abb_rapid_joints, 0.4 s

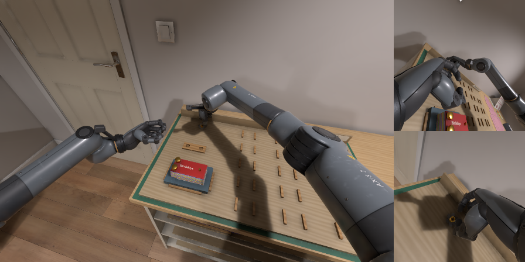R joints 72 22 -57 41 -127 54 -149, 748 -10 45, -1 2 -100, 99 10 -1, 8, tips 18 29 107, 25 63 109, 6 44 75, -13 40 66. L joints 12 62 -19 110 140 -33 18, 542 127 161, -15 -99 0, -98 15 11, 6, tips 17 -31 108, 25 -62 109, 6 -44 75, -13 -40 67. Torso joints 619. Base. Camera 133 3 559, 73 2 -68, 3 -100 0
T_ROB_R: MoveAbsJ [72.3,21.8,-57.4,41.4,-126.7,54.2,-149.3], vmax, fine, tool0;
T_ROB_R: g_MoveTo 8.2;
T_ROB_R: Set_thumb [17.5,29.1,107.5];
T_ROB_R: Set_index [25.4,63.3,108.9];
T_ROB_R: Set_middle [5.6,44.3,75.0];
T_ROB_R: Set_ring [-13.1,40.3,66.4];
T_ROB_L: MoveAbsJ [12.1,62.0,-19.1,109.7,139.5,-32.6,17.8], vmax, fine, tool0;
T_ROB_L: g_MoveTo 6.0;
T_ROB_L: Set_thumb [17.3,-30.6,107.6];
T_ROB_L: Set_index [25.4,-62.5,108.9];
T_ROB_L: Set_middle [5.6,-43.7,74.9];
T_ROB_L: Set_ring [-13.1,-40.2,66.7];
Set_torso [618.5];
Set_base [0.0,0.0,0.0];

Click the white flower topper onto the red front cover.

T_ROB_R: MoveAbsJ [71.4,20.7,-58.9,40.9,-129.0,53.3,-144.7], vmax, fine, tool0;
T_ROB_R: g_MoveTo 8.5;
T_ROB_R: Set_thumb [17.6,29.6,108.1];
T_ROB_R: Set_index [25.3,63.6,109.3];
T_ROB_R: Set_middle [5.6,44.3,75.1];
T_ROB_R: Set_ring [-13.1,40.5,67.0];
T_ROB_L: MoveAbsJ [12.2,62.0,-19.1,109.7,139.5,-32.7,17.7], vmax, fine, tool0;
T_ROB_L: g_MoveTo 6.3;
T_ROB_L: Set_thumb [17.3,-30.0,108.0];
T_ROB_L: Set_index [25.1,-62.7,109.0];
T_ROB_L: Set_middle [5.6,-43.7,74.3];
T_ROB_L: Set_ring [-13.1,-40.1,66.0];
